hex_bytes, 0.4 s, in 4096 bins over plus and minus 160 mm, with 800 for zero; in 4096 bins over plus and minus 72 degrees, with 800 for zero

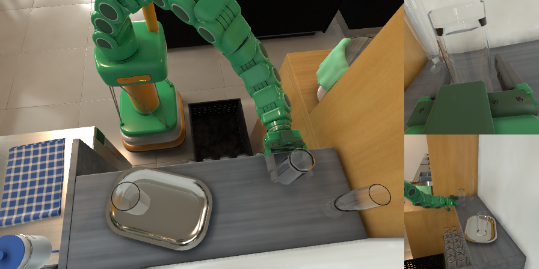R 236 622 157, 11 1 -99, -99 0 -11, 82. Camera 670, -1 91 41, 100 1 0

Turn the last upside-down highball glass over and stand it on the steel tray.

7FD8028028008008004C0
